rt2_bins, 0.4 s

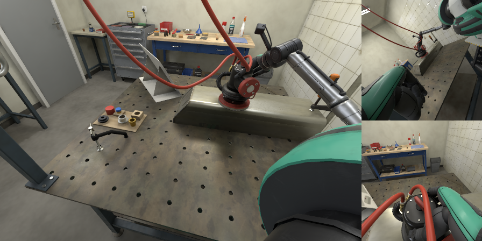R 498 -617 297, 60 22 -77, 35 -94 1, 77, tips 17 4 124, 22 96 124, 4 97 125, -13 94 122, -27 88 110. L 347 320 337, 6 -42 -91, -9 90 -42, 0, tips 21 -44 80, 17 -47 124, 6 -44 75, -10 -40 66, -22 -38 60. Base. Head -32 38. Camera 90 -44 564, 65 -42 -64, -53 -85 2

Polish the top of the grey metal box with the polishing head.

0 137 137 127 128 128 132 89 128 128 128 128 128 128 128 128 128 128 128 128 128 128 128 128 128 128 128 128 128 255 128 128 128 128 128 128 128 128 128 128 128 128 128 128 128 128 128 128 128 128
